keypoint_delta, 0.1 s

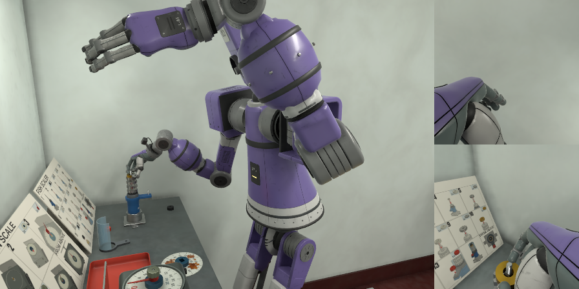R -369 446 1270, -38 86 -32, -65 0 76, 18, tips 17 24 107, 17 68 108, 6 45 63, -10 43 56. L -166 -28 577, -69 40 60, 64 -3 76, 96, tips 15 12 123, 21 -106 124, 4 -106 125, -13 -107 122. Base. Camera 648, 0 24 97, 100 1 0

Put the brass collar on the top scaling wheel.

R500500500497500503503500496t499500500i500499500m500500500r500500500 L500500500
